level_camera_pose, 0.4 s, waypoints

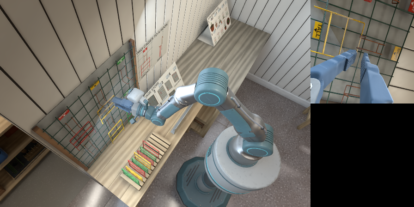R -189 909 541, -93 0 37, 0 -100 0, 17. Base. Camera 1467, 2 87 50, 100 -2 0
R453727385407500537500400500017 B500500500

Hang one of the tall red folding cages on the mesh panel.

R465737379401502516498400500025
